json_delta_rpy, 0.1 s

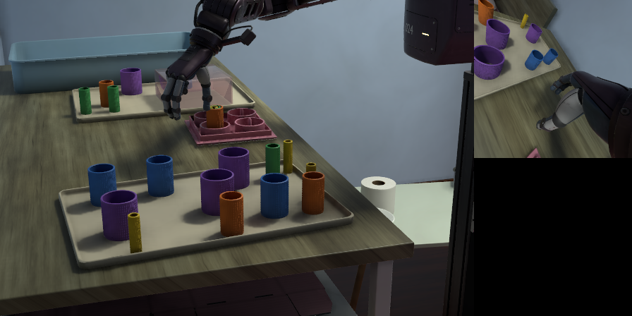R 521 -109 104, 0 1 -100, 88 47 1, 62, tips 12 2 105, 20 77 106, 5 77 105, -8 34 55, -18 33 50. Base. Camera 745 1162 475, -22 -91 -34, -97 24 -2

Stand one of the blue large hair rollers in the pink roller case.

{"arm": {"position": {"x": 12.7, "y": 22.8, "z": -0.3}}}
